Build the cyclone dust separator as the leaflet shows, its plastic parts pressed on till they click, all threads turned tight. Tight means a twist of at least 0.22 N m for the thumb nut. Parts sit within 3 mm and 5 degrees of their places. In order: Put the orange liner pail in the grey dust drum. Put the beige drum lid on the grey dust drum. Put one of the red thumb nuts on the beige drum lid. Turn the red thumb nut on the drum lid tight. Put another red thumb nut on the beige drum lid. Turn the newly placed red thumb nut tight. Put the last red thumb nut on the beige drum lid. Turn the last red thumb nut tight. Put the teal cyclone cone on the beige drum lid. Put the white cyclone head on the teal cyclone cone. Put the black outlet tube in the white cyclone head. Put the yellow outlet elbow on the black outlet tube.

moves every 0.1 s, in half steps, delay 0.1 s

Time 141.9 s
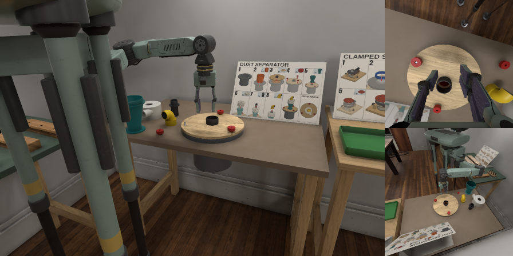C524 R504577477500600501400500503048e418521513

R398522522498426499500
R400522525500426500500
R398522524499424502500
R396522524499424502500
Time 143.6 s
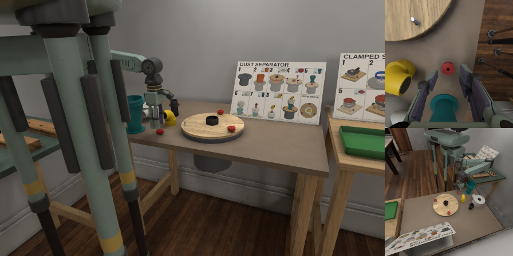C524 R457597488500600500461500408048e370521508

R502534501
R503536499
R500532500500502500500
R500522500
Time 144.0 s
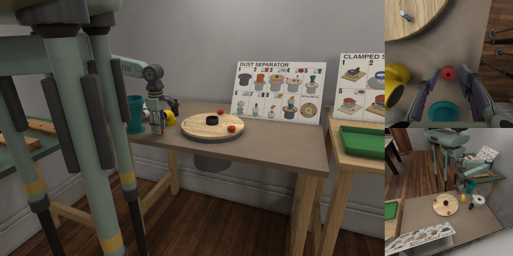C524 R458603488500600500461500408048e372524509

R500512500
hold
hold
R500498500500500500460
R500500500500500500460
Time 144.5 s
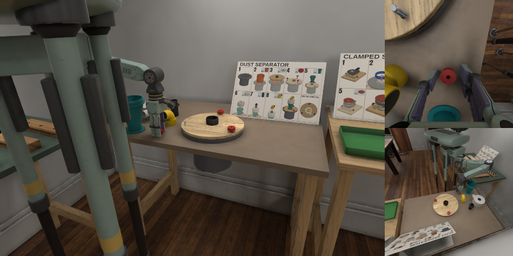C524 R458605488500600500461500408048e372525510

R500500500500500500460
R500500500500500500460
R500500500500500500464
hold
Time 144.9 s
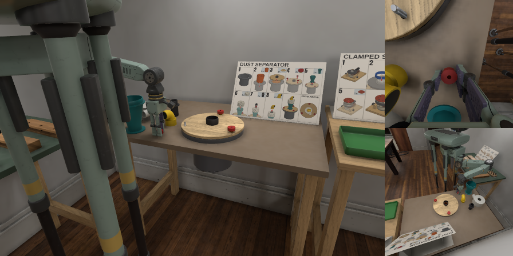C524 R458605488500600500461500408032e372525510

hold
hold
hold
hold
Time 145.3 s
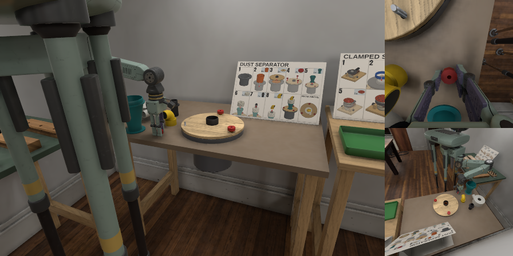C524 R458605488500600500461500408031e372525510

R500486500500496500500
R500472500500486500500
R500466500500464500500
R502468501500442500500
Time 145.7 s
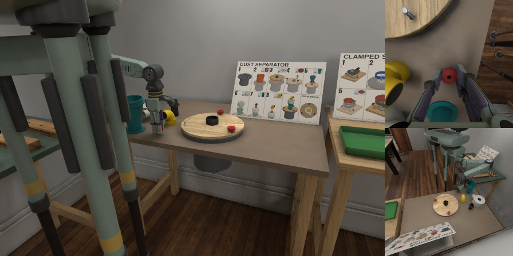C524 R458600488500600500473500404031e371522509

R508470501500426500500
R516474503500422500500e515478499
R526478504500420500500
R532482504498420499500
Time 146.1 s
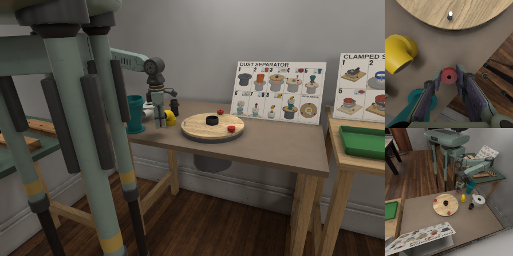C524 R461594489500600500531500405031e374516508

R534484505500420500500e530500512
R534484505500420500500e529510514
R536486505500418500500e533494508
R536484505500420500500e533498508
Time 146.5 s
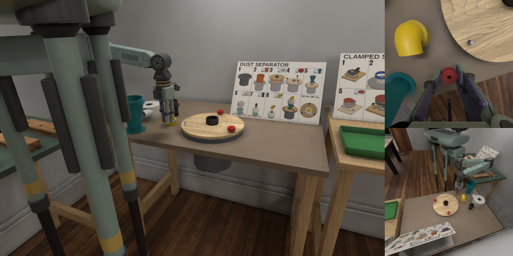C524 R469591490500600499580499439031e381515510

R534484505500420500500e532508510
R534484505500418500500e532496506
R534484505500418500500e532492504
R536484505501418498500e534506506
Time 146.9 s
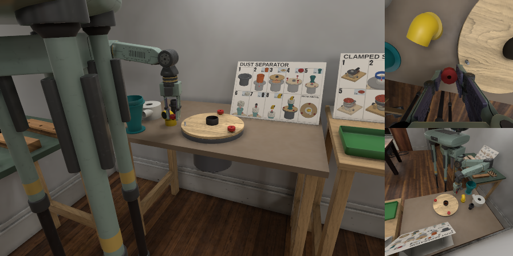C524 R476587491500600499600500497031e389515512

R536486505500420500500e532500506
R534486505500418500500e534482498
R532488504500424500500e532474493
R528494505501434498500e527478494
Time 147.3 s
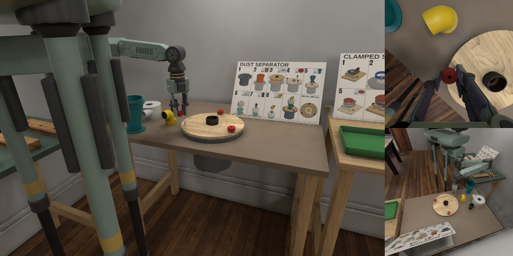C524 R484584492501600500585500553031e396512512

R520512504500452500500e521492498
R510530501500476500500
R506532500500490500500
R502522501
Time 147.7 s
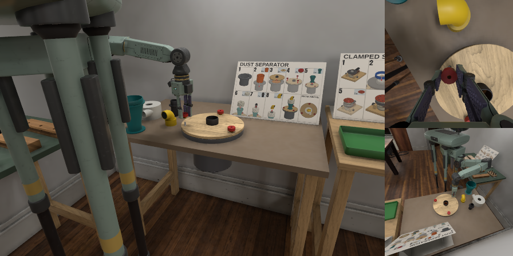C524 R487589492500600500570500572031e400512512

R500510500
R498504499
hold
hold
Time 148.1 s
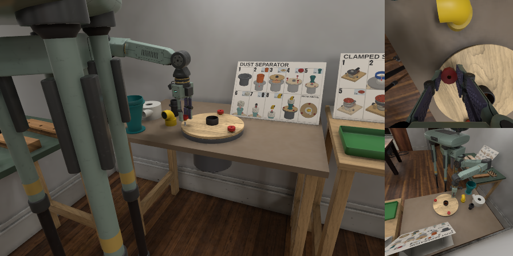C524 R487590492500600500570500572031e400513512

hold
R500504500
R501508503
R502512501
R500512500
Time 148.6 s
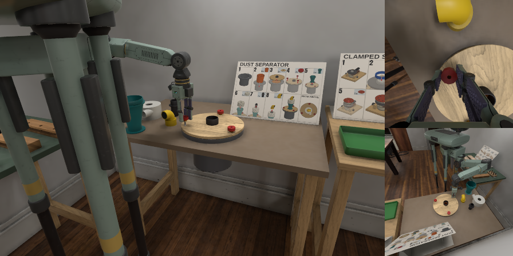C524 R487592492500600500570500572031e400514512

R500510500
R500510500500498500500
R500512500
R500512500
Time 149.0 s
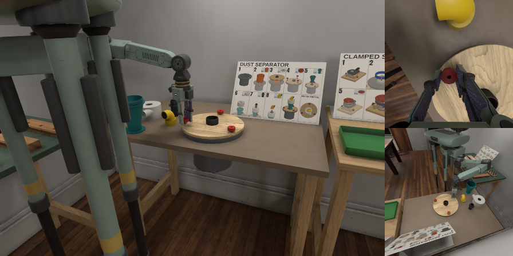C524 R487594492500600500569500572031e400515513

R500510500
R500510500
R501506503
R499500502
